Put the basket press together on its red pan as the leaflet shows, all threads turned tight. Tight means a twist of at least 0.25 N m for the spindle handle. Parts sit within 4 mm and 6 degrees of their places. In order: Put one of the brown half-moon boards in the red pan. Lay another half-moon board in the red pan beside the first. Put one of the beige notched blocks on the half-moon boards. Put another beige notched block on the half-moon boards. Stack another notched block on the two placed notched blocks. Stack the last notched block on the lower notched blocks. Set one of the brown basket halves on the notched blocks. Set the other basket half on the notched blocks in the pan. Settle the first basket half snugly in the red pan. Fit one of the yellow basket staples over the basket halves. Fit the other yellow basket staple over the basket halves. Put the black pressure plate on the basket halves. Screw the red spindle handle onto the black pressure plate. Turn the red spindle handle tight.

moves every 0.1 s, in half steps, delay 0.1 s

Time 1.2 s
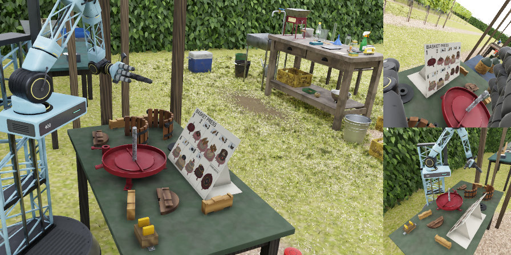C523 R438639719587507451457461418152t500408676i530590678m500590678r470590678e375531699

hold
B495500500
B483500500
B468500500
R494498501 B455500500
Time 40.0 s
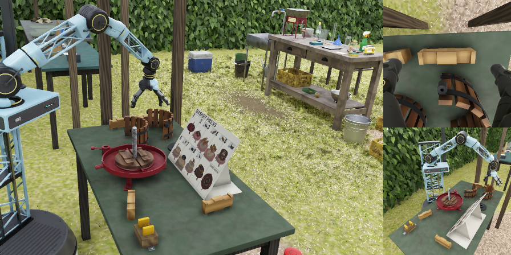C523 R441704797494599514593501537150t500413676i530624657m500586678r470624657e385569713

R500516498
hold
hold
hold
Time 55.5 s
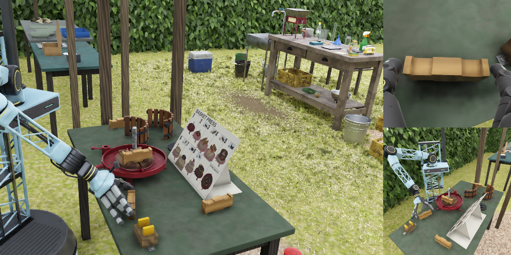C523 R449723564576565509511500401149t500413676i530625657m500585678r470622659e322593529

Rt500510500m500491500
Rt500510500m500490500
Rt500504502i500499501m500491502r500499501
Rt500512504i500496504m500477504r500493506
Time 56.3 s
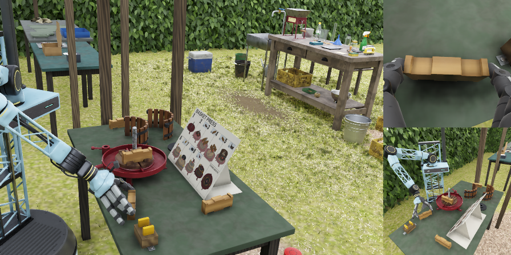C523 R449722564576565509511500401128t500422677i530618663m500574680r470616664e322593529

R500458502500504498500i500492506r500492505
R500434502500510500500i500497502r500492505
R499416504500516500500r500492505
R500406508500520500500r500492505e504398548
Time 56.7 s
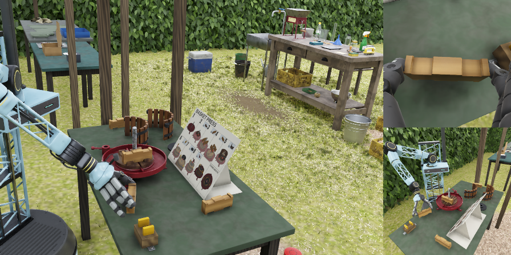C523 R449712564576564505506500400128t500423677i530608671m500574679r470607670e322584532

R498404515500522500500i500499500r500492504
R496406532500526500500i500498501
R495414551500526500500i500497502r500496502
R494426572500526500500i500495503r500496502
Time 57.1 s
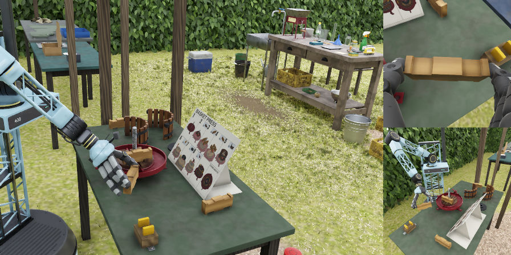C523 R448692568576564492489501401128t500423677i530606671m500575679r470598675e324562544

R491436587500526500500
R490442598498526500500i500498501
R491446601499526502500i500499500r500499500
R491448601500526502500e553436608
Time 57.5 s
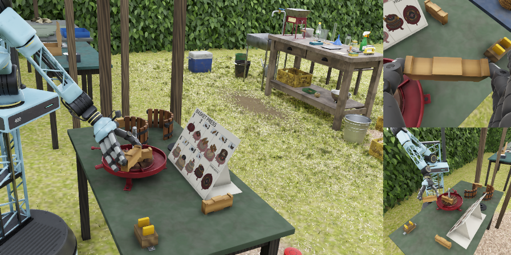C523 R446678586573564477470500405128t500423677i530602673m500574679r470595677e334542564

R491450603500526500500i500498501m500455499
R491450601500526500500i500496502
R491448601500526502500
R489448602499526502500e524458603
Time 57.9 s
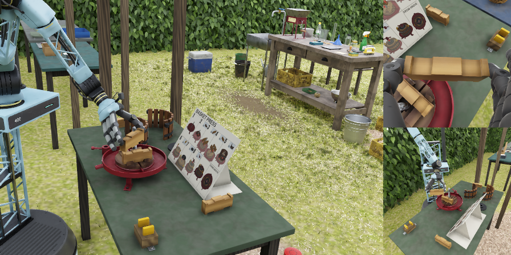C523 R444667607567564463452501412128t500423677i530599675m500574679r470594676e344529587

R487448602498524500500
R489448600500524500500
R489448600500526500500i500498500
R490454604500528502500e532496562
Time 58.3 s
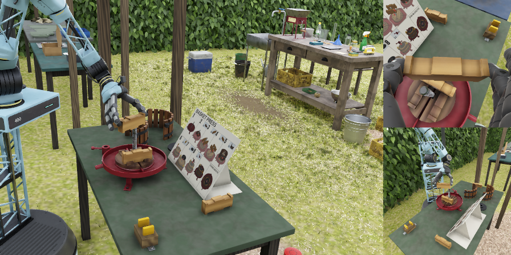C523 R441656628559564451437500423128t500423677i530598675m500574679r470594676e348522608

R490472600500528502500i500498501
R493512576502526500500
R497548552500526500500
R502576532500524502500
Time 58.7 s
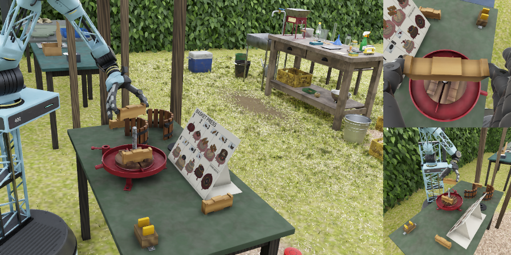C523 R438654645549564441422501437128t500423677i530596676m500574679r470594676e358523619

R503594518500520500500e614582510
R500606506500518500500
R502612501502516500500
R502604501502514500500
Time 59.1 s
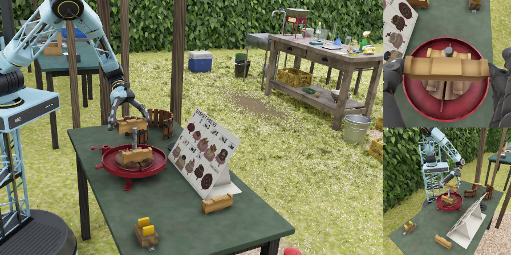C523 R438674648539564434414500450128t500423677i530595676m500574679r470594676e382540622

R500588502500512500500e568578509
R498570500500508500500
R500552500500504500500
R500530500
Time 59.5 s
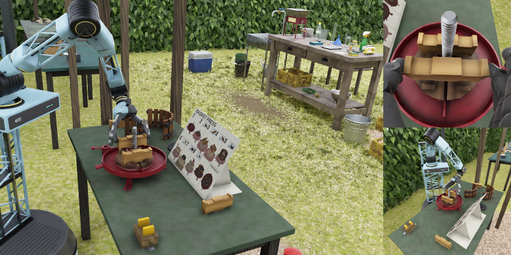C523 R438692649533564431410500456128t500423677i530595676m500574679r470594676e397557624

R500512500
R500502500
hold
hold
R499508502500502502500
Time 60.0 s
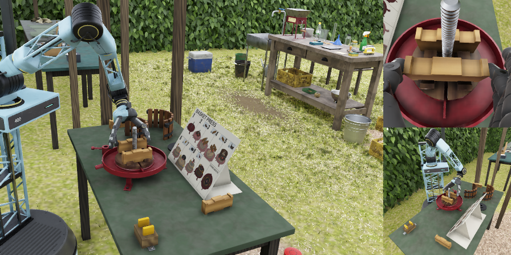C523 R438695649533564431410500457128t500423677i530595676m500574679r470594676e400560625

R497518503499502502500
R497522503
R499522502
R498514500
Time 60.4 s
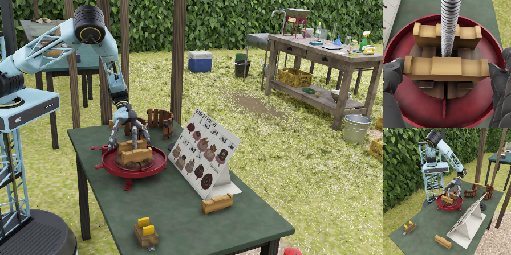C523 R438698649532564430410499457128t500423677i530595676m500574679r470594676e402563626

R500508500
hold
hold
R500502500500500500500t500514502m500477502
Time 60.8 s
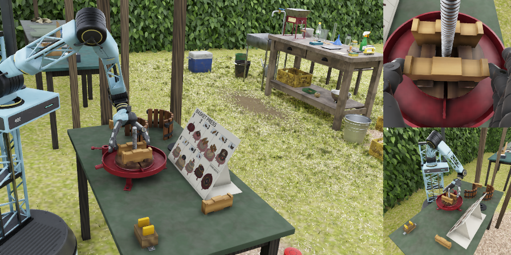C523 R438700649532564430410499457128t500423677i530595676m500574679r470594676e403564627

Rt500499500m500499500
Rm500501500
hold
Rt500500501m500500501
Rt500499501m500500501
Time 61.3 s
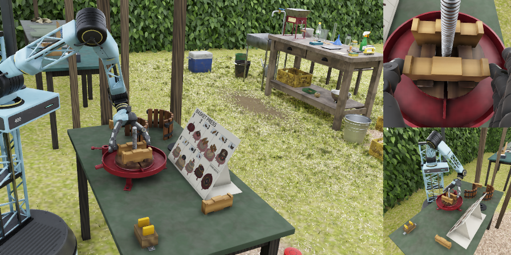C523 R438700649532564430410499457134t500420677i530595676m500577679r470594676e403565627

Rt500495501i500502499m500504501r500502499
Rt500492500i500515491m500508500r500515492
Rt500494499i500520488m500507499r500517491
Ri500520487r500517490
Ri500514490r500515489
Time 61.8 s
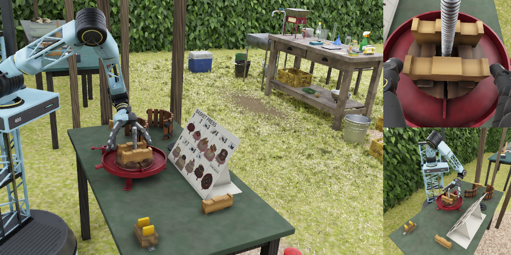C523 R438700649532564430410499457148t500413677i530610668m500584679r470608669e403565627

Ri500511492r500513490
R500490500i500507494r500510492
R500474498502500501500
R500450498505498503500i500502498
